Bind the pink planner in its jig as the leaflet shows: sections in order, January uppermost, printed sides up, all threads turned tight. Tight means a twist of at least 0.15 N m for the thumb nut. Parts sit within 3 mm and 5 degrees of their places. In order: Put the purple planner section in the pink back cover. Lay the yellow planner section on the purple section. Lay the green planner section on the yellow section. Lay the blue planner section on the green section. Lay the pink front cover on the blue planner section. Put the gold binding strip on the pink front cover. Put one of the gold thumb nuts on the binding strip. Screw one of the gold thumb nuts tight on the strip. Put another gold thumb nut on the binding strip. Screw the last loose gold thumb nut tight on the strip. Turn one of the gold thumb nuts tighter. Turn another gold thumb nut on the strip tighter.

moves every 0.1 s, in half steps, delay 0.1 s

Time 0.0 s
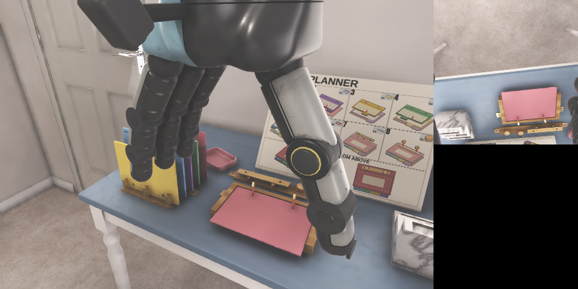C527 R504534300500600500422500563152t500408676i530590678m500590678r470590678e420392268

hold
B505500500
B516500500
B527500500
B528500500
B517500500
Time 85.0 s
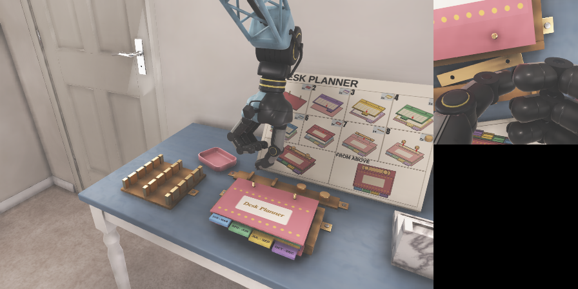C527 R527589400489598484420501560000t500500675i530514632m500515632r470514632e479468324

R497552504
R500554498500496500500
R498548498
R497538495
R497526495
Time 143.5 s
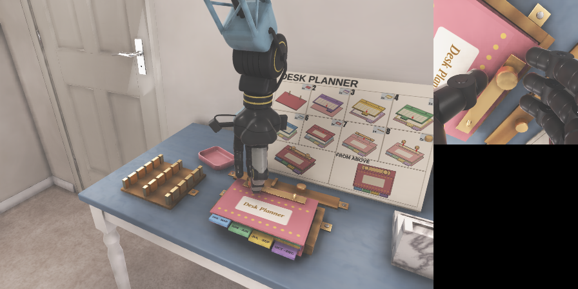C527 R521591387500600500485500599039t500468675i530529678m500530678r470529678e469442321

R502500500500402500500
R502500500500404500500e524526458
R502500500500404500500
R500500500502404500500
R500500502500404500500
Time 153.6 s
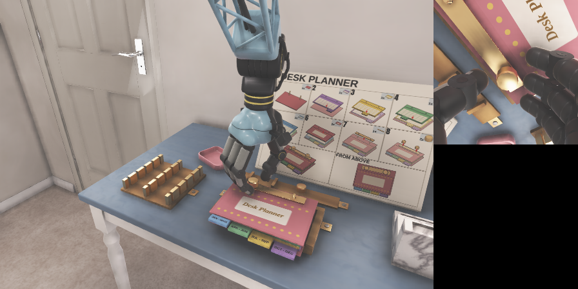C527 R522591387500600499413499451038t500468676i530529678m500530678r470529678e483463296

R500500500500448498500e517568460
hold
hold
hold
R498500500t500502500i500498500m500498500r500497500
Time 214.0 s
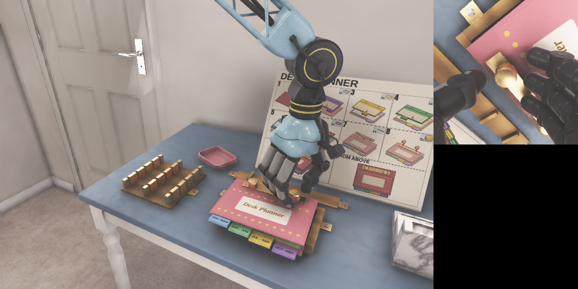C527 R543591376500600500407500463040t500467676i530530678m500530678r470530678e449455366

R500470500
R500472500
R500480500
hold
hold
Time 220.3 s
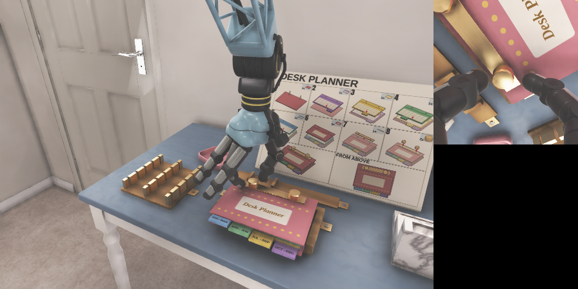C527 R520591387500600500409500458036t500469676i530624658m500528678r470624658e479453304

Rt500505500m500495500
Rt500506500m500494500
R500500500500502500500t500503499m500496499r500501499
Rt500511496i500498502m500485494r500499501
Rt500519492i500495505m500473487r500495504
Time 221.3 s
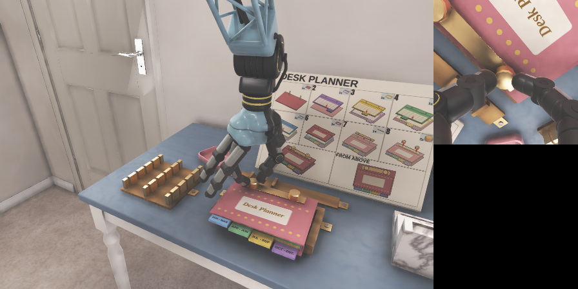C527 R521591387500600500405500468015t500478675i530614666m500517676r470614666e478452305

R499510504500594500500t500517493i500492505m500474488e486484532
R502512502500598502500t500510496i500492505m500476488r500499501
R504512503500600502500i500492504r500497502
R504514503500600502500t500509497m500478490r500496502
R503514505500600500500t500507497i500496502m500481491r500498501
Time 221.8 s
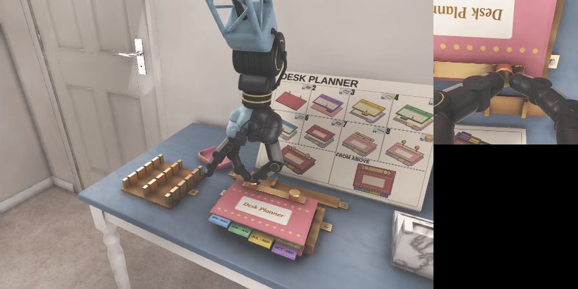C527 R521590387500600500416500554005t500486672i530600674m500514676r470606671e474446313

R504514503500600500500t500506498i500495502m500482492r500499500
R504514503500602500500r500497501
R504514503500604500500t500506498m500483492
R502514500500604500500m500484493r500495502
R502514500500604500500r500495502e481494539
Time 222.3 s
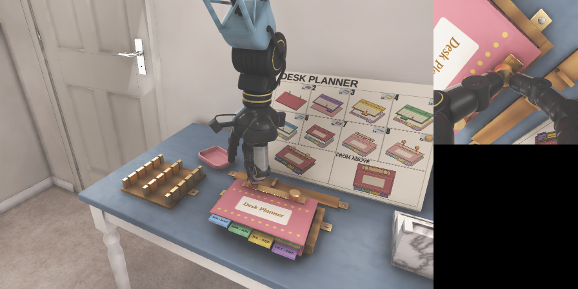C527 R521590388500600500490500599005t500485672i530595676m500513675r470600674e468441324

R500514498500606502500r500495502
R500516498500608502500
R500516498500610500500
R498516498500608500500t500507498m500484493
R498516498500580500500
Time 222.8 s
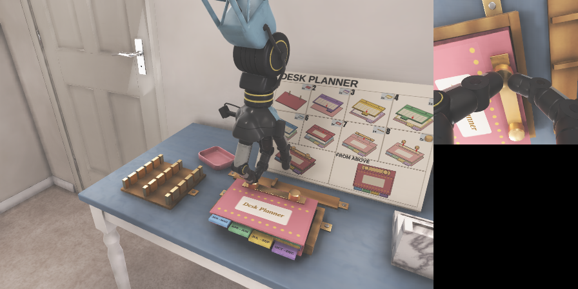C527 R522590388500600500575500567004t500485672i530595676m500512675r470595676e462438334

R499516496498538500500
hold
R496516497500502500500
hold
Rm500484493
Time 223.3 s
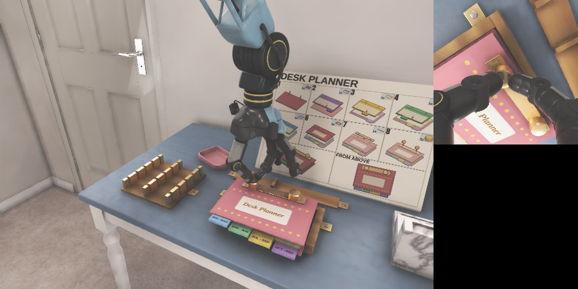C527 R522590388500600500589500545005t500485672i530595676m500513675r470595676e459437339

Rt500504499i500505498m500488495r500504498
Rt500495502i500517491m500501500r500515492
R498516498498500502500t500487503i500519489m500512503r500526484
R498516498498498502500t500485503i500520487m500515503r500521487
R498514498500492500500t500482504i500516489m500517503r500515489
R496514497500486500500t500481505i500512491m500509501r500508493
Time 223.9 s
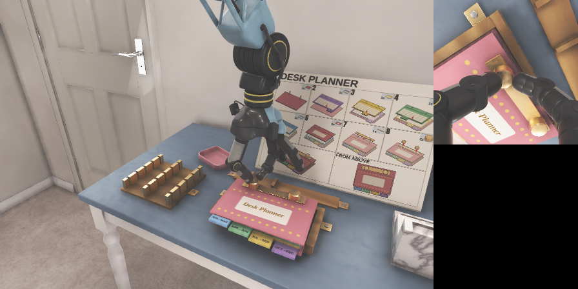C527 R522590388500600500589500546015t500482672i530613666m500521677r470617664e459438339

R498510498500456500500t500485504i500507494m500503501
R500500502500420500500t500497501
R500498500500398500500t500503499m500499500
R500498500502392500500t500505499i500503497
R500500500502394500500t500504499
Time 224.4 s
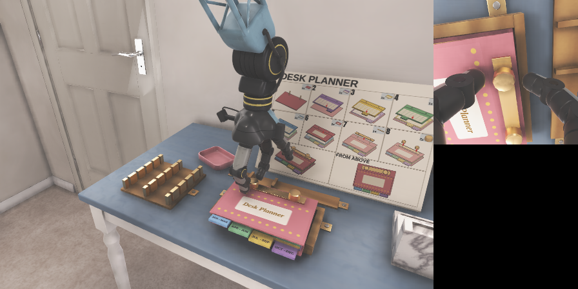C527 R521592387500600499556501583040t500466677i530621660m500529678r470624657e463439333

R500500498500396500500e529516450
R500500500500412498500
R500500500500450500500i500504496
hold
hold
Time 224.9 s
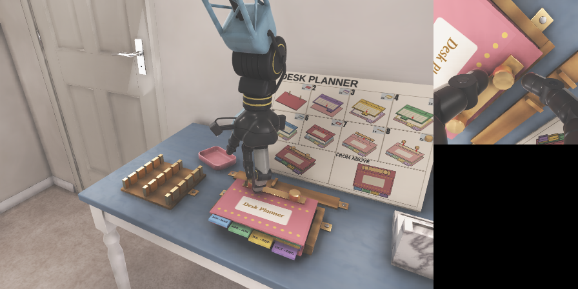C527 R521592387500600500480500598036t500469676i530622659m500528678r470625657e469442323

hold
R498504500t500503500i500503497m500497500
R498506500t500506500m500494500
Rt500509500m500491500
Rt500504500i500503497m500497500
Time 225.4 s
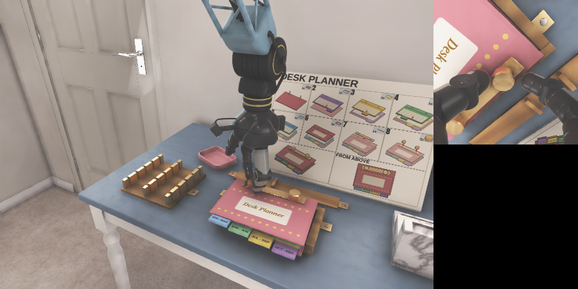C527 R521592387500600500480500598032t500471676i530622660m500526678r470625657e469443323

R500500500500502500500t500506498i500502498m500491497r500497503
Rt500513494i500499501m500481491r500495505
Rt500522490i500496503m500468484r500493506
R498498502500504500500t500523490i500493505m500467483r500492506
R498498502500516500500t500524490i500492506m500465483r500492506
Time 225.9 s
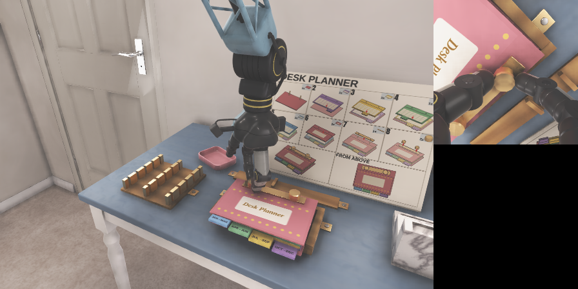C527 R521593387500600500481500598021t500476675i530619662m500520677r470621660e469443323

R498498502500528500500i500492506m500466483r500492506
R498498502500536500500i500492505r500492505
R498496502500538500500i500492505r500492505
R498496502500526500500r500492505
Ri500494503r500492505
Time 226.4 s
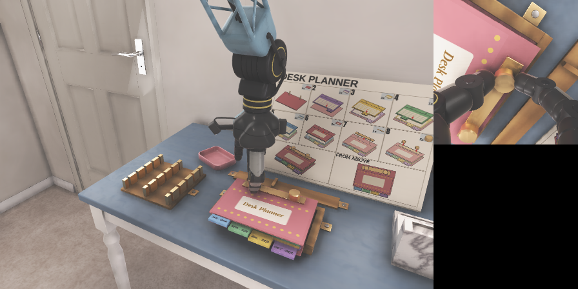C527 R521593387500600500504500600018t500476675i530607671m500518676r470608669e467442326

R500496500i500494503r500492505
hold
R500496500500504500500i500495502r500496502
R500496502500520500500
R500498502500536500500i500495502
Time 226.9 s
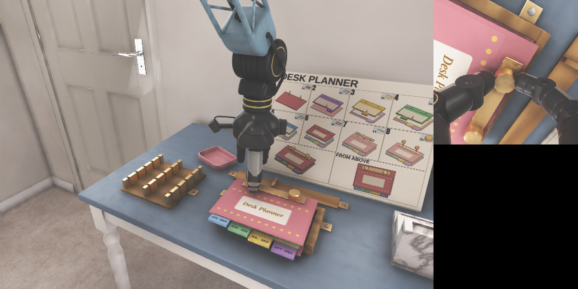C527 R521593387500600500509500600018t500477675i530599674m500518676r470599675e467441327

R500498500500528500500
R498496500500512500500r500499500
hold
hold
Rr500498501
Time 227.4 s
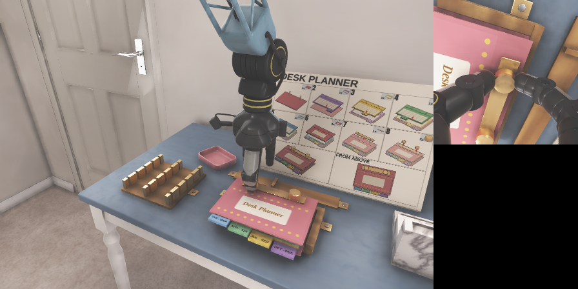C527 R521593387500600500526500597018t500477675i530595676m500518676r470597676e466441329

R500498500500506500500
R500498500500524500500
R500498502500546500500
R500498502500556500500
R500498502500560500500
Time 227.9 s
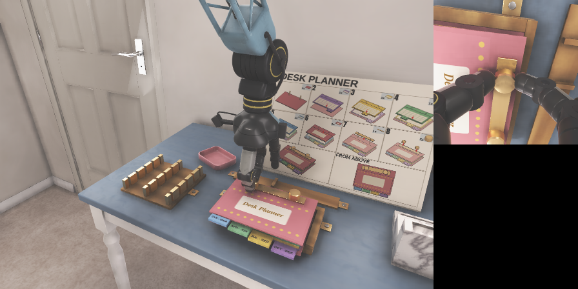C527 R521593387500600500546500589018t500477675i530595676m500518676r470595677e465440331

R500498500500560500500
R500498500500560500500
R500498500500558500500
R500498500500554500500
R502498498498536500500t500517493i500498501m500474488r500498500
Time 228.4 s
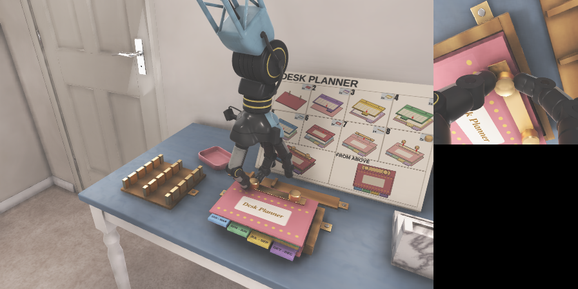C527 R521593388499600500584500555017t500478675i530595676m500518676r470595677e461439338

R503498496i500499501r500499500
Rt500520492i500499500m500472486
Rt500522491m500468484
Rt500517493m500476489
Rt500506498i500501500m500491497
Rt500499500m500501500
R503498494500498498500
R503498496500496500500t500499500m500501500
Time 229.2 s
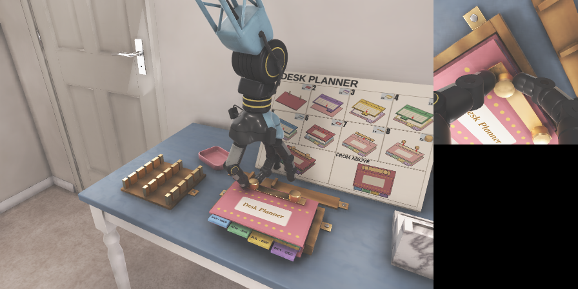C527 R521593388500600500589501545018t500476675i530594676m500518677r470593677e459439340

R501500496500488500500
R501500496500476500500t500498500m500502500
R500500498500444500500t500495500i500510495m500507500r500510495e520504469
R500500500500412500500t500494500i500517491m500509500r500520489
R500500500500396500500t500494500i500521488m500507501r500522487
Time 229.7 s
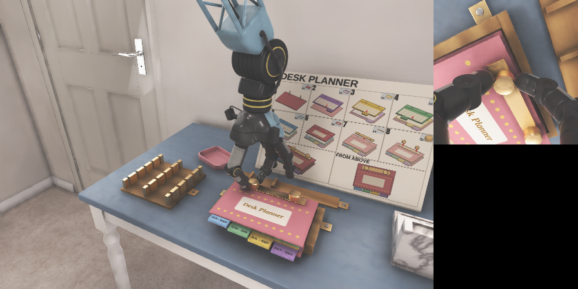C527 R521593387500600500583500555024t500474675i530595677m500521677r470593677e461439337

R498500500500392500500t500498500i500516489m500503501r500519487
R498498500500394500500i500512491r500513491
R500500498500396500500r500509493
R500500500502422500500i500510491r500505496
R500500500500462500500r500502498
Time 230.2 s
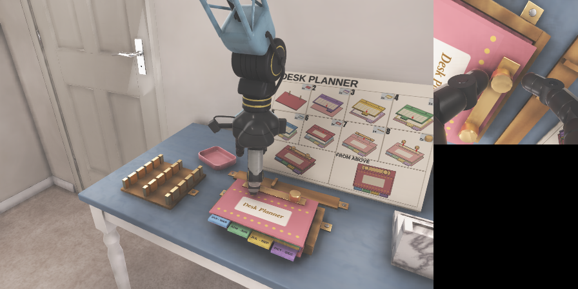C527 R521593388500600499496501600036t500469675i530617664m500528678r470623659e468442326

R500500500500492500500i500505496r500504496
R500500502
Rt500499500i500504497r500503497
R500498498t500503500m500497500
R499498496t500506500m500493500
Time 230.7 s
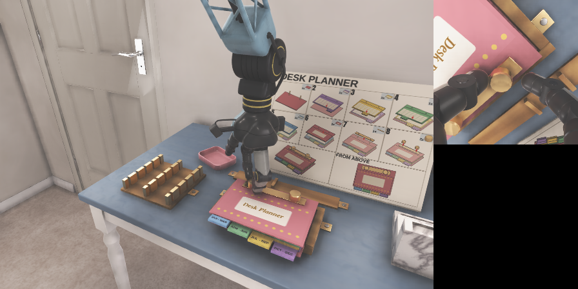C527 R521593388500600500480500598036t500469675i530623659m500528678r470622660e469443324

Rt500510500m500490500
R500498498t500511500m500495500
R500498500500502500500t500499500m500495500
R500498502t500504498i500501499m500492497
Rt500513495i500498502m500477490r500500499
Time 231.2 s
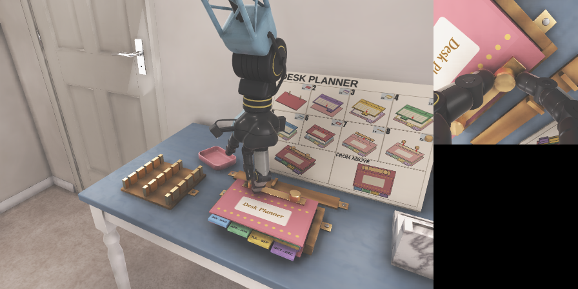C527 R521592387500600500480500598023t500475676i530623658m500522679r470621661e469442323

R500500500500502500500t500523490i500494505m500465482r500497503
R500498500500510500500t500525490i500491507m500463481r500494505
R500498500500522500500t500525490i500490508m500463481r500494505
R500498500500532500500i500493505r500493505
R500498500500540500500t500524490i500497502r500494504
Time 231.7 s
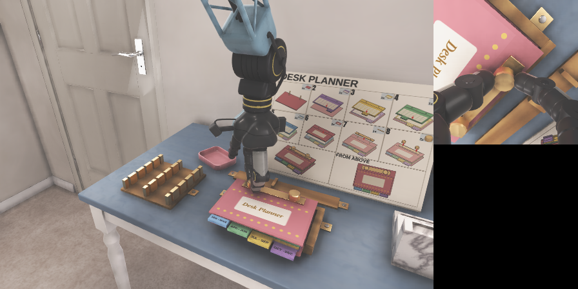C527 R521592387500600500488500599019t500476675i530612667m500518677r470615665e468442324

R500498500500532500500i500498501r500496503
R500498500500516500500t500518493i500496502m500471486r500494503
Ri500496503r500495503
Rt500521491i500495503m500467483r500497502
Rt500523490i500496502m500464481r500495502
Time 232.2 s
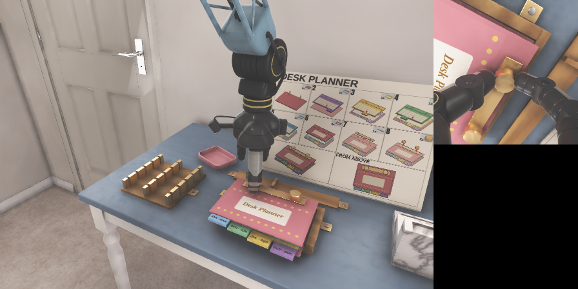C527 R521592387500600500509500600019t500477675i530607671m500519677r470605672e467441327

Ri500501499r500496502
Rr500498501
R498496500r500496502
hold
Rr500497501
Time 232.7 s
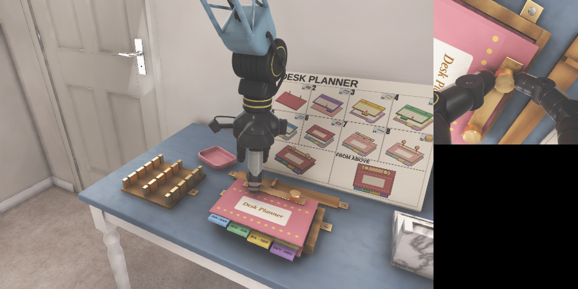C527 R521593387500600500508500600018t500477675i530602674m500519677r470602673e467441327

Rr500498501
Rr500498501
R498498500500508500500
R500498500500528500500
R500498502500542500500
R500498502500532500500
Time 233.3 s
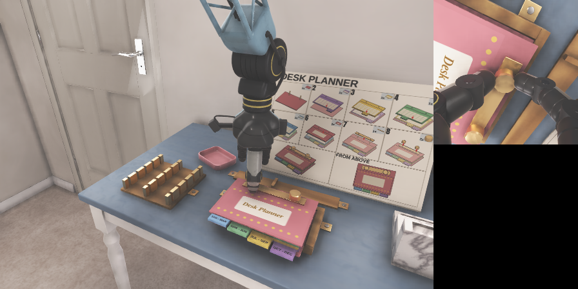C527 R521592387500600500516500599018t500477675i530603674m500519677r470597676e466440328

Re500500500
R502496498
hold
R502496498500506500500
R502498498500526500500
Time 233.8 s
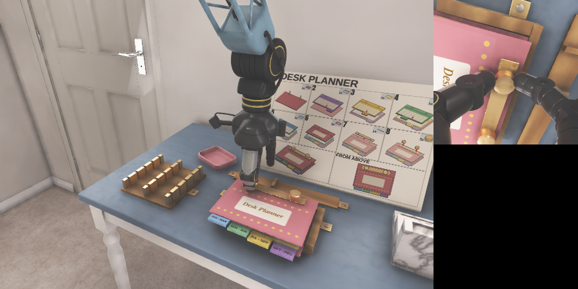C527 R521592387500600500529500596018t500477675i530603674m500518677r470597676e465440329

R504498499500542500500
R504498499500532500500
hold
hold
R507498497500524498500
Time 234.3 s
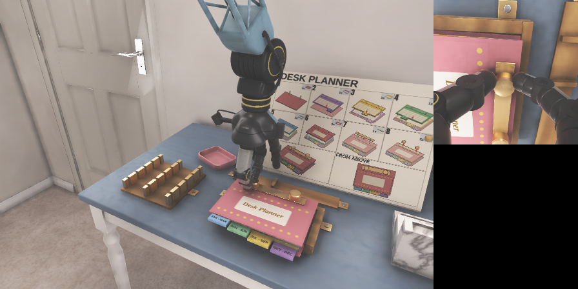C527 R520592388499600500548500588016t500477675i530603674m500517677r470597676e464440332

R507498497500544498500
R509498496500536500500
R509498494
hold
hold
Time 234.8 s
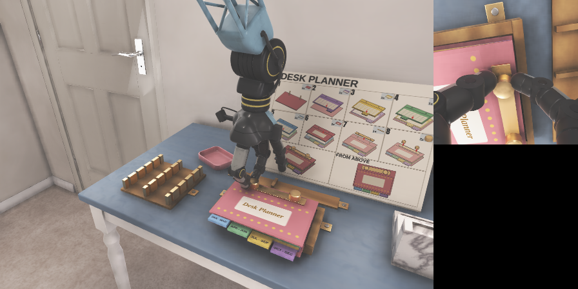C527 R520592388499600500565500576015t500478674i530603674m500516677r470597676e462439334

Rt500517494i500504497m500475488
Rt500506498i500502499m500491497
Rt500499500i500501500m500501500
R509498494498498498500
R509498494498490498500t500500499m500500499
R505498497500480500500t500500499i500499500m500499499
